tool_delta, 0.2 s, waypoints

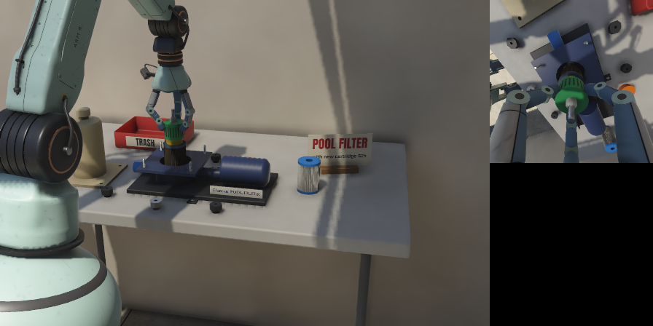R -179 469 1409, 0 100 0, 92 0 39, 44, tips 0 -29 146, 26 15 146, -26 15 146. Base. Camera 1389, 0 38 93, 100 1 0

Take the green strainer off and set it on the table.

R500500478500500500485t500513495i485491494m515492494 B500500500
